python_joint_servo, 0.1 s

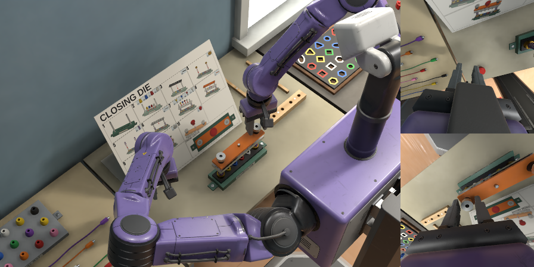R joints 137 8 34 118 -37 -44 95, 399 -80 129, -1 0 -100, 34 94 0, 36. L joints 126 59 39 120 -61 -77 44, 429 263 132, 0 0 -100, -50 -87 0, 26. Torso joints 700. Base. Camera -234 704 1496, 43 -39 -81, -69 -72 -2
right.servo_j([2.392, 0.132, 0.592, 2.059, -0.649, -0.767, 1.667])
right.gripper.move(0.036)
left.servo_j([2.208, 1.033, 0.685, 2.102, -1.065, -1.352, 0.761])
left.gripper.move(0.026)
torso.move(0.700)
base.move(0.000, 0.000, 0.000)

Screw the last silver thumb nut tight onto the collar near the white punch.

right.servo_j([2.284, 0.277, 0.696, 2.062, -0.831, -0.912, 1.129])
left.servo_j([2.208, 1.032, 0.685, 2.102, -1.064, -1.353, 0.762])
